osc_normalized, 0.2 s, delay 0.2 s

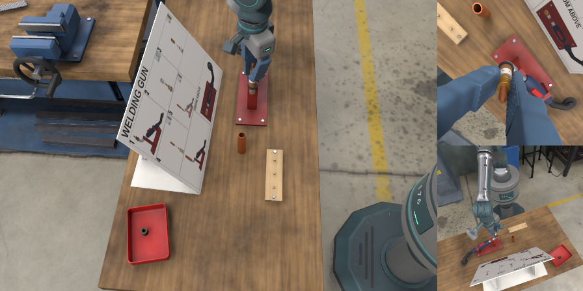R 647 -175 207, 0 1 -100, 62 -78 0, 14. Base. Camera 568 440 928, 14 -47 -87, -98 -19 -6

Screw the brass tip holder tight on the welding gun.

[-0.012, -0.001, -0.001, -0.004, 0.002, -0.354, 0.75, 0.000, 0.000, 0.000]
